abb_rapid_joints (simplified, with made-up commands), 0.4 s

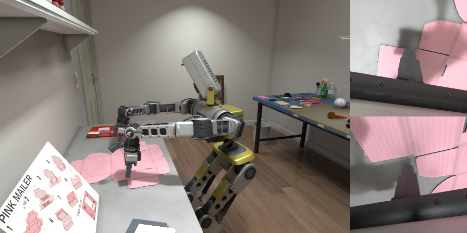R joints 83 37 -74 83 -108 93 -129, 562 -205 823, 23 -3 -97, 13 99 0, 0. L joints 108 30 -112 71 103 -74 31, 585 190 838, 19 -2 -98, -12 -99 0, 0. Torso joints 241. Base. Camera 727 1129 1390, -36 -89 -29, -93 38 -2
T_ROB_R: MoveAbsJ [83.3,36.6,-73.7,83.0,-107.8,93.1,-129.0], v10, fine, tool0;
T_ROB_R: g_MoveTo 0.0;
T_ROB_L: MoveAbsJ [107.8,29.9,-111.6,71.4,103.0,-74.1,31.5], v10, fine, tool0;
T_ROB_L: g_MoveTo 0.0;
Set_torso [240.9];
Set_base [0.0,0.0,0.0];

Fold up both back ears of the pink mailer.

T_ROB_R: MoveAbsJ [82.7,35.9,-74.1,81.6,-108.4,92.1,-129.6], v30, fine, tool0;
T_ROB_R: g_MoveTo 0.4;
T_ROB_L: MoveAbsJ [103.7,25.6,-111.8,63.6,101.6,-69.7,28.8], v100, fine, tool0;
